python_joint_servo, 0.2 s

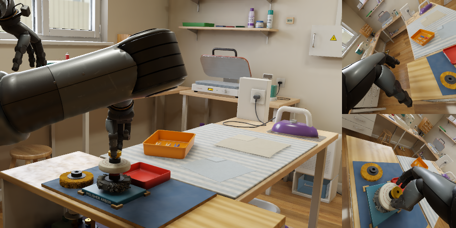R joints 103 90 -105 123 81 -41 38, 579 -228 983, -2 0 -100, 93 37 -2, 44, tips 17 16 123, 26 77 125, 6 77 125, -13 40 66. L joints 90 51 -50 99 69 -98 62, 616 74 1192, 0 0 -100, -100 0 0, 96, tips 17 13 122, 29 -106 123, 6 -107 125, -18 -107 121. Torso joints 591. Camera -351 -669 1291, 94 29 -19, 30 -95 4
right.servo_j([1.792, 1.575, -1.838, 2.145, 1.411, -0.722, 0.663])
right.gripper.move(0.044)
right.move_thumb(0.017, 0.016, 0.123)
right.move_index(0.026, 0.077, 0.125)
right.move_middle(0.006, 0.077, 0.125)
right.move_ring(-0.013, 0.040, 0.066)
left.servo_j([1.567, 0.891, -0.870, 1.733, 1.209, -1.714, 1.079])
left.gripper.move(0.096)
left.move_thumb(0.017, 0.013, 0.122)
left.move_index(0.029, -0.106, 0.123)
left.move_middle(0.006, -0.107, 0.125)
left.move_ring(-0.018, -0.107, 0.121)
torso.move(0.591)

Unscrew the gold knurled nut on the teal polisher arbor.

right.servo_j([1.779, 1.530, -1.837, 2.201, 1.130, -0.925, 1.236])
right.move_thumb(0.017, 0.017, 0.123)
right.move_index(0.027, 0.078, 0.124)
left.servo_j([1.567, 0.891, -0.871, 1.732, 1.208, -1.712, 1.078])
